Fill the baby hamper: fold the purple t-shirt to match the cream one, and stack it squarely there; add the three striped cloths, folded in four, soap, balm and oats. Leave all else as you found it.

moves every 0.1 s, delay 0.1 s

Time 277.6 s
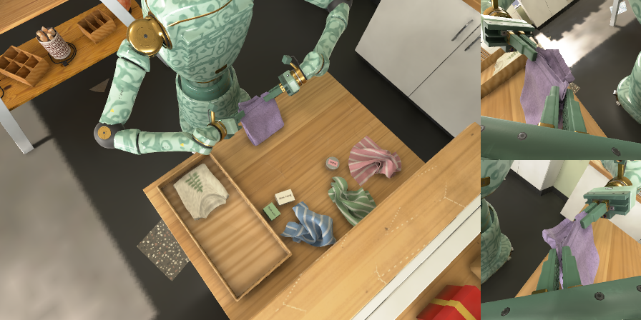C571 R498735375556542571576440475007e395706340 L519735391418542462493559581008e590707480

R504486495513507504500 L504486494507493512500
R504485494513506503500 L504485495506493512500
R503485494513506503500 L504485495506493512500
R504485495513507504500 L504486494507493512500
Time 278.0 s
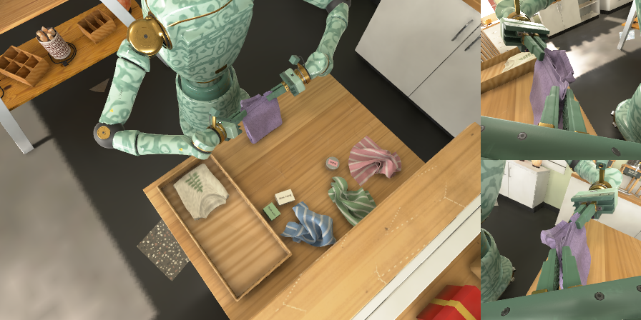C571 R500729373561531573576452456007e394706341 L520729389415531457475548584007e590709481

R504485495513507504500 L505486494507493512500
R505485494512506504500 L505486494506494510500
R505486493511506504500 L505486494506494509500
R505487493510506505500 L505487493507493508500e502494501
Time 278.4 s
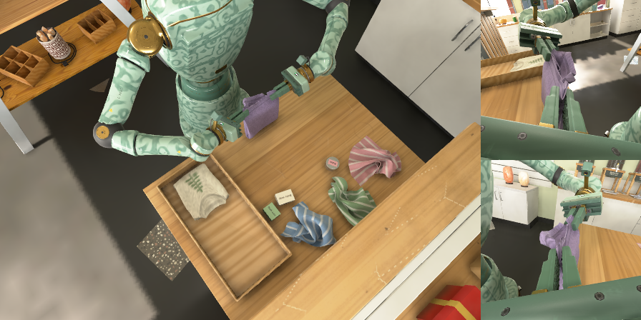C571 R502723370567522571574466442006e394706341 L523724386415522452461534585007e589710482

R505487493509507505500 L506487493508493508500
R505486493509507505500 L506486493507493508500
R504485493509506505500 L506485493507494508500
R504483494510506505500 L505483494507494508500
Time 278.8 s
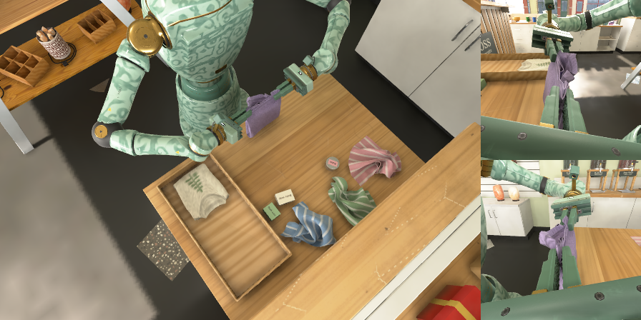C571 R505717367572517568570480431006e393705341 L525718383418517446449519584007e590708483

R504482495510506505500 L505481495507493508500
R504477495509507506500 L504477495508493507500
R503475496508507506500 L503475496507493506500
R501482498505504503500 L502483498504495504500
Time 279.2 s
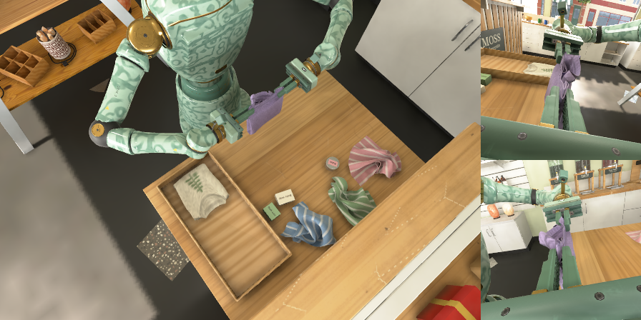C571 R507709364577514563564496423006e393702340 L527709380421515441440503580007e591704483

hold
L500499500
L500499500
hold
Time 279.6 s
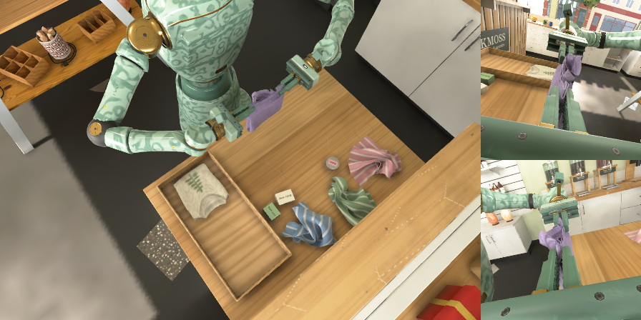C571 R507706364578514561562500422006e392701340 L527706380422514439438500578007e592702483

hold
hold
B500495500
B500486500
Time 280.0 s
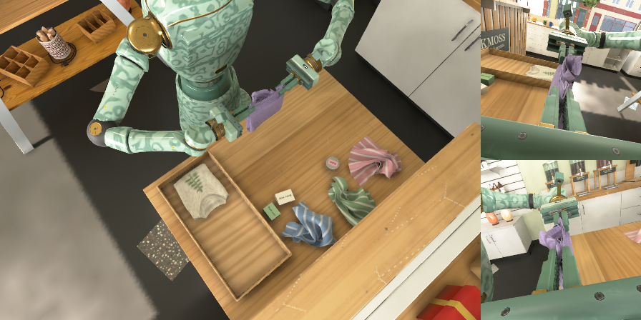C571 R507706364578514561562499422006e392701339 L527706379422514438438500578007e591702482

B500476500
B500466500
B500458500
B500450500
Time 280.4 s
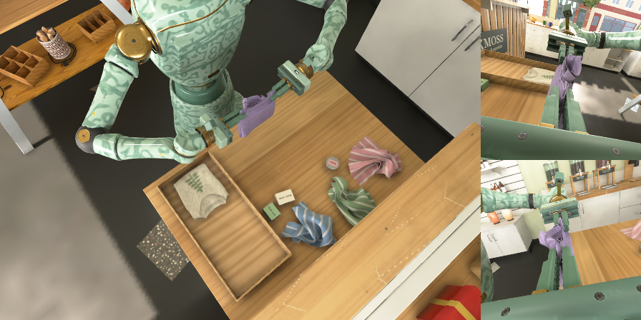C571 R496706355578514561562499422006e381701331 L516706371422514439438500578007e581702474

B500444500
B500440501
B500437501
B500436500
